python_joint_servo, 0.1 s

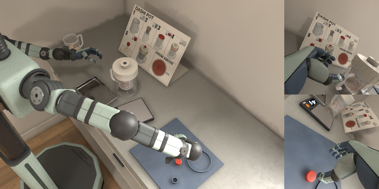R joints 137 75 -19 62 -11 -60 -112, 345 -592 103, 0 1 -100, 63 78 1, 59, tips 12 3 104, 18 75 105, 4 75 105, -10 75 103. L joints 27 48 114 111 -12 8 -51, 477 26 161, 14 -97 -17, -99 -14 0, 40, tips 13 -13 105, 18 -65 105, 4 -66 105, -10 -66 102. Torso joints 777. Base. Camera -143 -815 1130, 47 40 -78, 65 -76 0
right.servo_j([2.383, 1.310, -0.329, 1.083, -0.189, -1.050, -1.950])
right.gripper.move(0.059)
right.move_thumb(0.012, 0.003, 0.104)
right.move_index(0.018, 0.075, 0.105)
right.move_middle(0.004, 0.075, 0.105)
right.move_ring(-0.010, 0.075, 0.103)
left.servo_j([0.471, 0.840, 1.987, 1.943, -0.209, 0.140, -0.887])
left.gripper.move(0.040)
left.move_thumb(0.013, -0.013, 0.105)
left.move_index(0.018, -0.065, 0.105)
left.move_middle(0.004, -0.066, 0.105)
left.move_ring(-0.010, -0.066, 0.102)
torso.move(0.777)
base.move(0.000, 0.000, 0.000)

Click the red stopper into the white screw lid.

right.servo_j([2.089, 1.376, -0.036, 0.919, -0.178, -1.114, -1.964])
left.servo_j([0.470, 0.840, 1.987, 1.942, -0.210, 0.138, -0.886])
left.move_index(0.018, -0.066, 0.105)
